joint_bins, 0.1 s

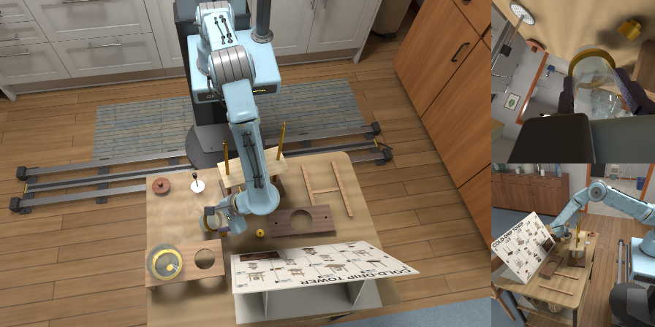R joints -1 63 7 79 -75 82 -102, 626 -79 822, -20 -67 -71, 84 25 -48, 54. Torso joints 530. Base. Camera 1001 -48 1742, -49 8 -87, 15 99 0

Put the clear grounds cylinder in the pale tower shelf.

126 124 128 129 129 130 129 162 128 128 128 128
